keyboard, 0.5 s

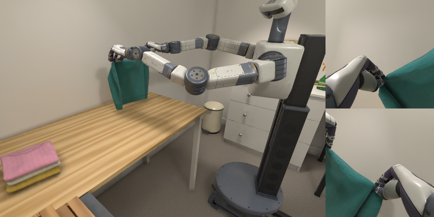R -126 190 1257, -68 68 26, -64 -73 24, 0, tips 15 39 124, 21 53 126, 4 52 126, -13 47 122, -28 49 110. L -277 191 1076, -61 68 42, 56 73 -39, 0, tips 14 -39 124, 22 -50 126, 4 -50 125, -13 -47 122, -28 -49 110. Base. Camera 1315, 0 42 91, 100 -1 0

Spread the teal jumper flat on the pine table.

R> a4 r5 w4 j1 L> a4 r5 w4 j1
